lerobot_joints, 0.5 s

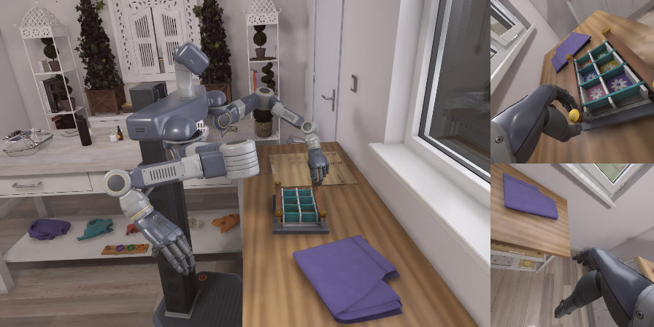R joints 44 103 89 111 -77 -114 -135, 140 -526 202, 0 0 -100, 96 -27 0, 96, tips 15 -12 123, 21 106 124, 4 106 125, -13 107 122, -28 104 102. L joints 50 94 -109 85 130 -43 -57, 511 161 94, 2 -3 -100, -33 94 -4, 30, tips 15 -24 124, 24 -69 125, 6 -69 125, -10 -40 66, -21 -39 59. Torso joints 526. Base. Camera 474 -1163 755, -18 90 -40, 98 18 -5
{"right_j1.pos": 44.5, "right_j2.pos": 102.8, "right_j3.pos": 89.0, "right_j4.pos": 110.7, "right_j5.pos": -76.9, "right_j6.pos": -114.2, "right_j7.pos": -134.6, "right_grip.pos": 100, "right_thumb_x.pos": 15.0, "right_thumb_y.pos": -12.0, "right_thumb_z.pos": 123.1, "right_index_x.pos": 21.1, "right_index_y.pos": 105.7, "right_index_z.pos": 124.2, "right_middle_x.pos": 4.0, "right_middle_y.pos": 106.3, "right_middle_z.pos": 125.3, "right_ring_x.pos": -12.5, "right_ring_y.pos": 106.7, "right_ring_z.pos": 121.6, "right_little_x.pos": -28.1, "right_little_y.pos": 104.4, "right_little_z.pos": 102.2, "left_j1.pos": 50.4, "left_j2.pos": 94.5, "left_j3.pos": -109.3, "left_j4.pos": 85.4, "left_j5.pos": 130.0, "left_j6.pos": -43.3, "left_j7.pos": -57.0, "left_grip.pos": 32, "left_thumb_x.pos": 14.7, "left_thumb_y.pos": -23.8, "left_thumb_z.pos": 124.3, "left_index_x.pos": 23.6, "left_index_y.pos": -69.2, "left_index_z.pos": 125.3, "left_middle_x.pos": 6.0, "left_middle_y.pos": -69.3, "left_middle_z.pos": 124.9, "left_ring_x.pos": -9.7, "left_ring_y.pos": -40.0, "left_ring_z.pos": 65.8, "left_little_x.pos": -21.4, "left_little_y.pos": -39.4, "left_little_z.pos": 59.5, "t1.pos": 525.9, "forward.pos": 0.0, "left.pos": 0.0, "turn_left.pos": 0.0}

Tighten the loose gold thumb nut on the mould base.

{"right_j1.pos": 44.5, "right_j2.pos": 102.7, "right_j3.pos": 89.1, "right_j4.pos": 110.7, "right_j5.pos": -76.8, "right_j6.pos": -114.1, "right_j7.pos": -134.6, "right_grip.pos": 100, "right_thumb_x.pos": 14.9, "right_thumb_y.pos": -12.0, "right_thumb_z.pos": 123.1, "right_index_x.pos": 21.1, "right_index_y.pos": 105.6, "right_index_z.pos": 124.3, "right_middle_x.pos": 3.9, "right_middle_y.pos": 106.3, "right_middle_z.pos": 125.3, "right_ring_x.pos": -12.6, "right_ring_y.pos": 106.7, "right_ring_z.pos": 121.6, "right_little_x.pos": -28.2, "right_little_y.pos": 104.3, "right_little_z.pos": 102.2, "left_j1.pos": 43.2, "left_j2.pos": 89.0, "left_j3.pos": -103.9, "left_j4.pos": 70.1, "left_j5.pos": 134.3, "left_j6.pos": -66.6, "left_j7.pos": -82.8, "left_grip.pos": 7, "left_thumb_x.pos": 15.9, "left_thumb_y.pos": -39.7, "left_thumb_z.pos": 120.5, "left_index_x.pos": 22.6, "left_index_y.pos": -60.1, "left_index_z.pos": 123.4, "left_middle_x.pos": 6.0, "left_middle_y.pos": -61.3, "left_middle_z.pos": 123.0, "left_ring_x.pos": -9.7, "left_ring_y.pos": -40.0, "left_ring_z.pos": 64.8, "left_little_x.pos": -21.3, "left_little_y.pos": -38.8, "left_little_z.pos": 58.7, "t1.pos": 526.3, "forward.pos": 0.0, "left.pos": 0.0, "turn_left.pos": 0.0}
